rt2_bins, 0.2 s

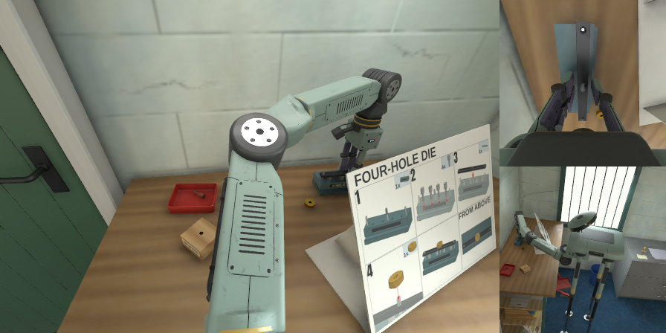R 771 -298 960, 0 0 -100, -99 -13 0, 30. Base. Camera 244 1 1352, 81 1 -59, 1 -100 0

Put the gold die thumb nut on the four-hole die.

0 128 128 128 128 128 128 187 128 128 128
